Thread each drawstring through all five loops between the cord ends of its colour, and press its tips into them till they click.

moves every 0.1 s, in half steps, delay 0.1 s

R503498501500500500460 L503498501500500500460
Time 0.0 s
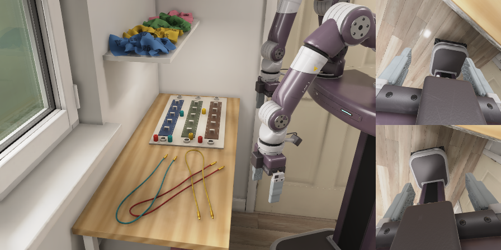C527 R573631536500600500473500596094e599510549 L557649444500600500474500596094e596535456

R492496515500500500460 L504496518500500500460
R479494539500500500460 L505490545500500500460
R465488565500500500475 L508478573500498500481
R454478583500498500500 L508462592
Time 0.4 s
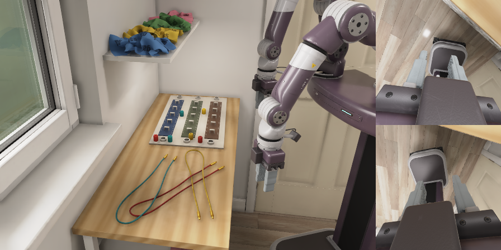C527 R569630541500600500473500596037e598510551 L557648450500600500473500596034e596534459

R449470591 L510448598
R449466591 L511440595500498500500
R448462589503498501500 L510438592
R448460589 L509436590502498499500
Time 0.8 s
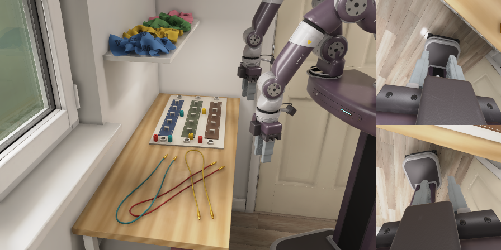C527 R558624560500600499472501596034e596509562 L559637471500600499472501596034e601525472

R447462592 L509434590
R447466592503498501500 L509434590502498499500
R455476579 L510438592
R467484560 L509442596
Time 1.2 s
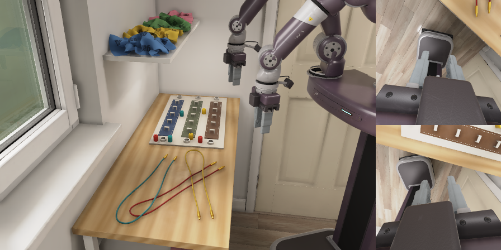C527 R545616580500600499471501596034e594509572 L560623491500600499470501596034e608517482

R482490535 L509456583
L506472561
L506486536
R501498497 L504492513
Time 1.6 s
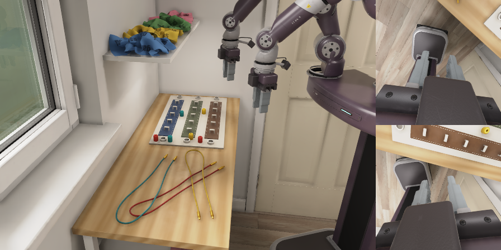C527 R542615587500600499471500596034e592510575 L561615508500600499471501596034e613514490

hold
hold
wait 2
R503498497
R505496496 L503498497
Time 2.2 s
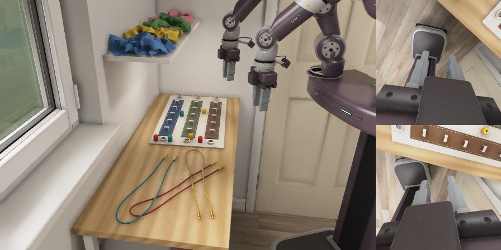C527 R542615587499600500471500596034e592510575 L561615509500600500471500596034e613514491

hold
hold
L504498499
L504498499500498500500
B501500499
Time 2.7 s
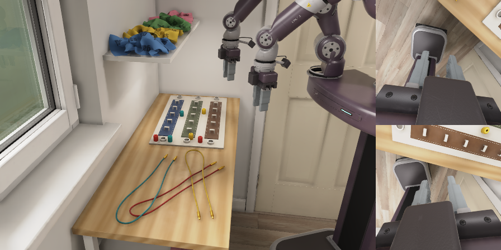C527 R542615586499600500471500596034e592510575 L561615508500600500471500596034e613514491

B508497490
B519493475
B531488460
B541484447
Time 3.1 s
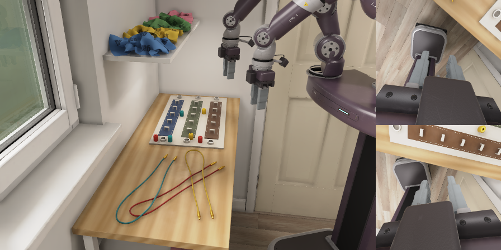C527 R542614590499600500474500597034e590510578 L558614512500600500473500596034e608514493

B547480438
B551478433
B551478433
B548480436
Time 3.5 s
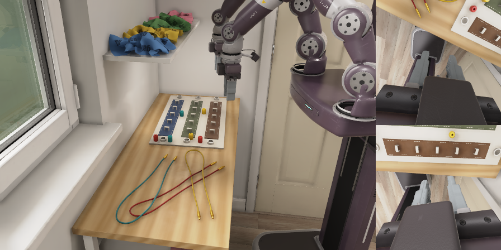C527 R533615615500600500492500600034e579510593 L534615534500600500491500600034e582514506

R506496498 B542483444
B534486455
B523491470
B510496487
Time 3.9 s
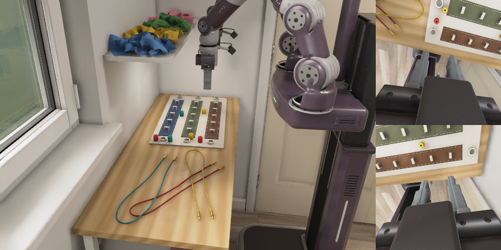C527 R530615639500600500509500600034e573510609 L518615560500600499508501600034e560514523

hold
hold
hold
hold
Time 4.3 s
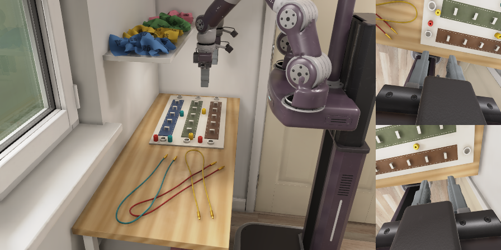C527 R531614642499600500512500599034e572510611 L517614563500600500511500599034e557514525

hold
hold
hold
hold
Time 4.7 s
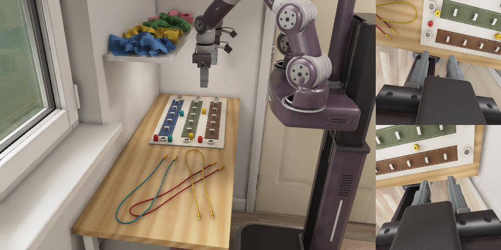C527 R530615642500600500512500599034e572510612 L516615563500600499511501599034e557514526

hold
hold
R499504498 L499504498
R501514497e500518500 L501516497e500518500
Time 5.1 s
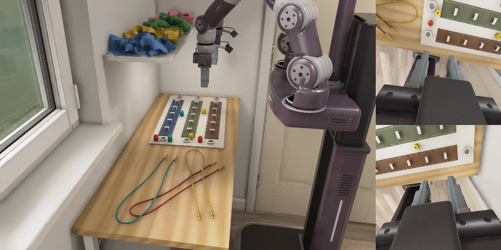C527 R530614642499600500512500599034e572510612 L517614563500600499511500599034e557514526

R503528497e502532499 L503528497e502532499
R503538497e500542500 L503538497e500540500
R502546499e495546504 L501548497e497544503
R502548499e495546504 L502548499e497546503
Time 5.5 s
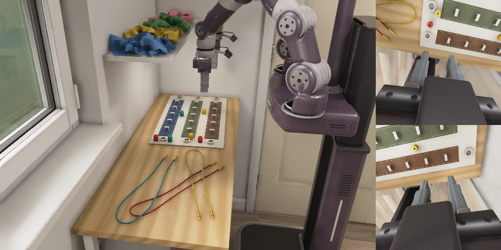C527 R530621642499600500512500599034e572516612 L517621563500600499511501599034e557520526

R501544497e496544501 L502544499e499544503
R501538497e500542500 L501540497e500542500
R501536497e500540500 L501538496e500542500
R501536497e500540500 L501536497e500540500
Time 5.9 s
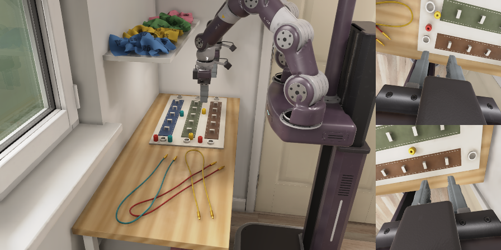C527 R530632642500600500512500599034e571526612 L517632563500600499511501599034e556530526

R501538497e498542501 L501538497e500540500
R501536497e500540500 L503538497e500540500
R501536497e500540500 L502536499e500540500
R501538497e500540500 L502538499e500540500
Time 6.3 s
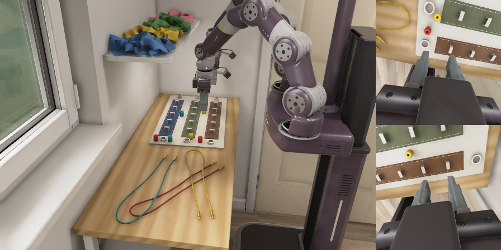C527 R530640642499600500512500599034e571535612 L517640563500600499511501599034e556539526

R501536497e500540500 L501536497e500540500
R502528499e503536497 L501530497e503536497
R502516499e505526496 L501516497e503526497
hold
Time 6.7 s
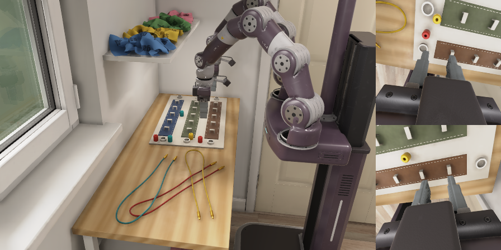C527 R530648642499600500512500599034e571544612 L517649563500600499511501599034e557548526

hold
R501498497
hold
hold
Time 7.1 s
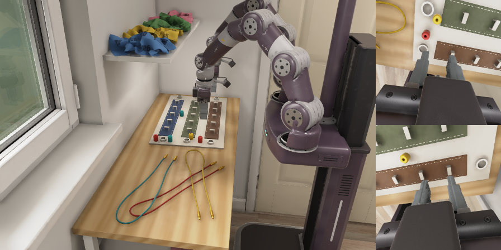C527 R530649642499600500512500599034e572545612 L517649563500600499511501599034e557549526

R476506510500500500497 L482508517500500500497
R447516524500500500497 L460522537
R423536535 L444544553500502500500
R418552538 L441558556
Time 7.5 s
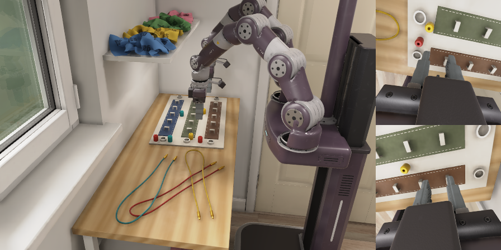C527 R522652646500600500512500599031e567548614 L511653568500600499511501599031e553553529

R438552527 L457556540
R467540513 L477544520
R489520504 L492522507
hold
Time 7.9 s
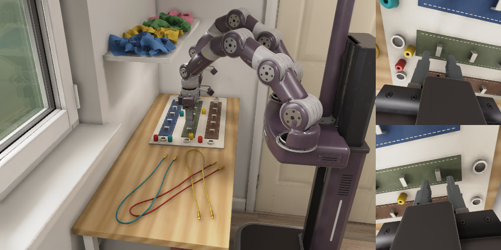C527 R510662651500600499512500599031e556560621 L502664576501600499512501599031e545566537

hold
R500510500501502502497 L500512500503500501497
R498524501 L498526501
R499532498503500501500 L499532498501502502500
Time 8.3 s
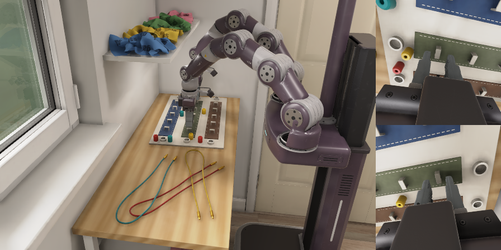C527 R510664651499600500512500599028e555562621 L502666577500600500512500599028e544567538

R501532497503500501492 L501532497501502502492
R503520497 L503522497
R501510497 L501512497
hold
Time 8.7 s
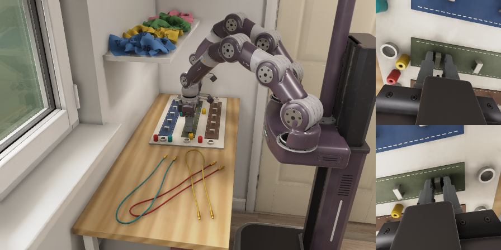C527 R510670651499600501512499599020e553565623 L502672577499600500512500599020e542571539

hold
R502498499500500500487 L502498499500500500487
hold
R501498497 L502498499
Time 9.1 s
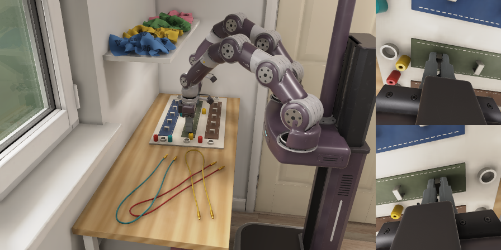C527 R510671651499600501512499599010e553566623 L502673576499600500512500599010e542571539

hold
R503498497 L504498499500500500497
R511498496 L510498499
R521498495500502500500 L518498496
R533498491500504500500 L526498495500502500500
R537498492500504500500 L530498494500502500500
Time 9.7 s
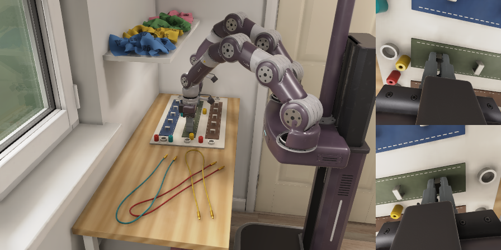C527 R511671651498600501512500599010e554565623 L503673576499600500513500599010e543570539

R537498490500504500500 L532498494500502500500
R537496490 L530498494
R533496491499504498500 L525498494501502497500
R527496491499504498518 L521498495501502497518
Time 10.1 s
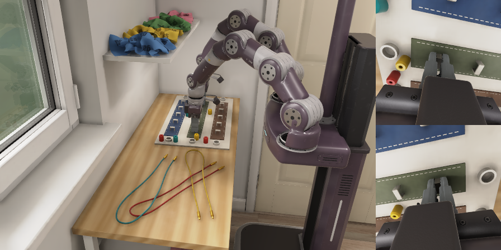C527 R519671650497600501515500599010e557561622 L508673575498600500515500599010e546567539

R517496494 L514498497
hold
hold
R499500498
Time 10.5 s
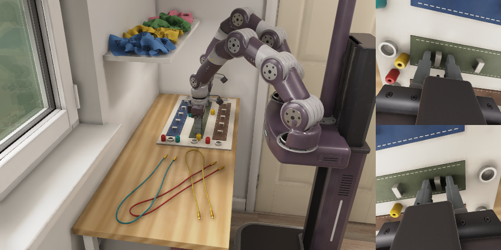C527 R522671649498600500516500599028e559560622 L511672575499600500516500599028e547567539

hold
hold
hold
R501470497 L503468497
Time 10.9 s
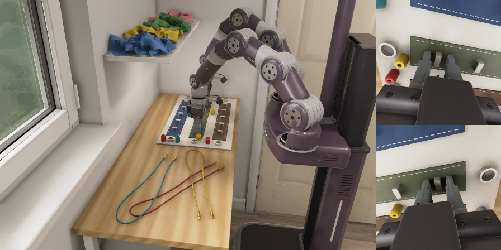C527 R522671649498600500516500599028e559560622 L511672575499600501516500599028e547567539

R497444492502502499508 L503442490500500500508
R482440466504510505500 L503444459
R464452438503520509500 L502462425497500499500
R450474422504522511500 L502482423
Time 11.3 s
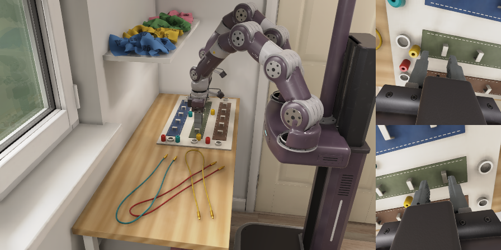C527 R519661644496600502522499598036e562554618 L512663569499600500516500599036e550560534

R445494413504522511500 L502498442
R445506411501520510500 L502502470
R446506415501516508500
R458504432500512506500
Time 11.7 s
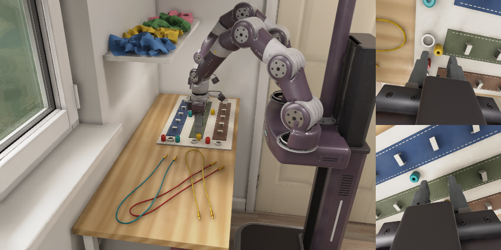C527 R507660625489599506537498593036e559552606 L512662559500600500516500599036e550555528

R473500452499506504500
R487498473
hold
L501500497
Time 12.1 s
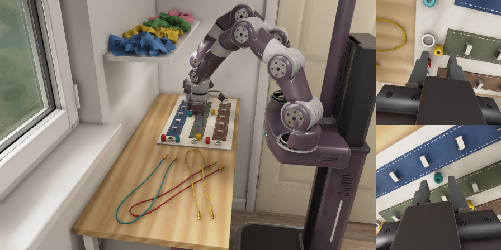C527 R502660617487599507541499591036e556553600 L512662559500600500516501599036e550555528

hold
hold
hold
R503516497500500500496 L502516499500500500496
R505534496 L502532499
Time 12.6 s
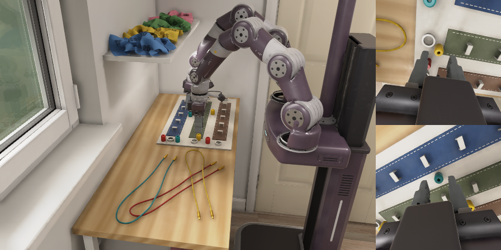C527 R502660617487599506541500591036e556553600 L512662559500600499516501599036e550555528

R503540497498500501500 L500538500
R501534497499500503495 L502534499500500500495
R504520499 L502520499
R502504499500500500473 L502506499501500502473
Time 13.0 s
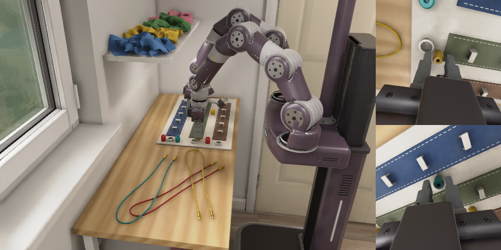C527 R502668616487599505541500591027e552557602 L512670559500600499516501599027e547560530

R501500497
L501498497
hold
R502494499 L501494497
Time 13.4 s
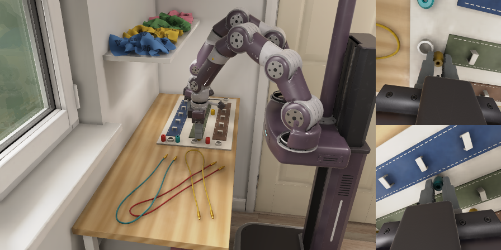C527 R502669616487599506541500591018e552558602 L512671559499600499516501599019e547560531

R507470502 L501474497
R515448512500506500500 L499452496501500502500
R540446537504532499500 L489452480503500520500
R565460562508558497500 L478470467505500534500
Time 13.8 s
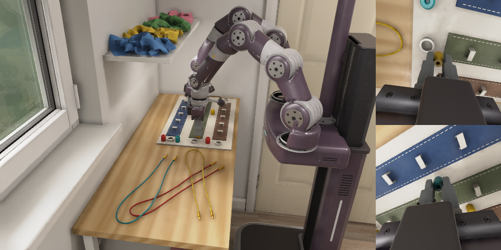C527 R504664618487599506542501591018e555554602 L511665559499600500516501599019e549557529

R577478573509570497500 L482500472506500530500
R579490579512570498500 L489524485502500518500
R580498581513566500500 L494522494501500508500
R582504580513564502500 L499508498501500504500
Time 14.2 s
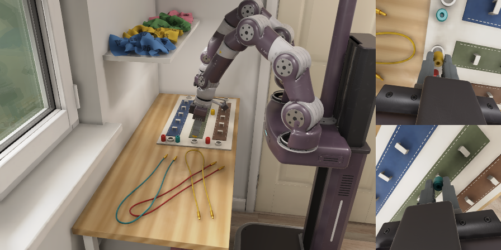C527 R519658633493598516580496560018e564549606 L508665554479598503516501599019e553554525

R581506578514560504500
R581506578514556504500
R581510578515556506500
R576516576515554508500
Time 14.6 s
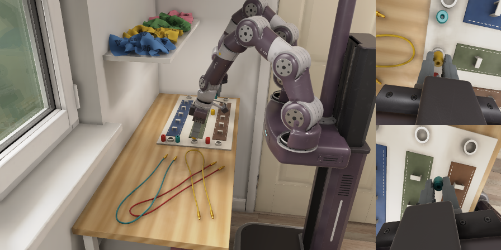C527 R536660652500596526598495519018e571549612 L508666554478597503516501599019e553554525

R559520556513542506500
R537518534510530505500
R520510514507516502500
R508502504
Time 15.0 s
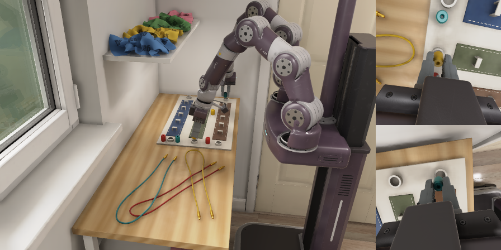C527 R549664665505594534599500486018e575553617 L508666554478597503516501599019e553554525

hold
hold
R500506500503500501500 L504506499
R501512502 L504512499
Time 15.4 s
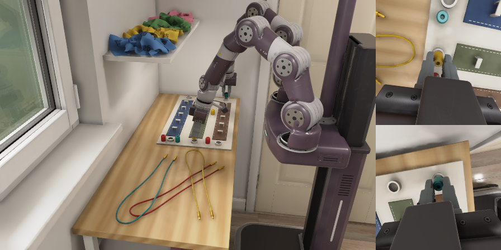C527 R550664666505594535599500484018e575554617 L507666554478597503516501599019e553554525

R501510502 L501510497
R502506499 L501506497
R503502497494500502500 L503504497499500492500
R503502497486500503500 L503502497497500484500
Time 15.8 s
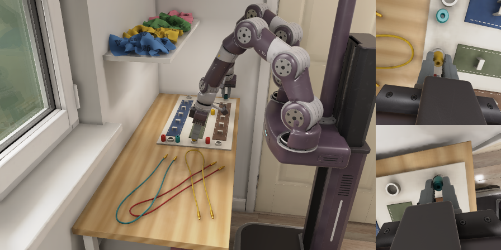C527 R549667666505593536599501484018e574556618 L508668554478597503516501599019e552556526

R502502499480500503500 L501502497497500478500
R501502502478500503500 L500504500496500476500
R501502502480500505500 L500504500497502480500
R503502501484500503500 L499504498499500485500
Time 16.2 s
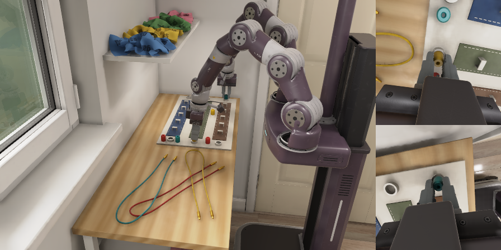C527 R550668666503597522599500484018e573554624 L508669554493600500516501599019e547558527

R503502501492500503500 L501502497499500492500
hold
L501498497
hold
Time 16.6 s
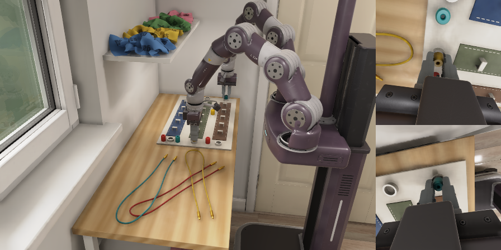C527 R550669667502599515599501484018e574555627 L507670554500600500516500599018e545560527

hold
R502500499 L502502499
R502502499500500500512 L502504499500500500511
hold
L501500497
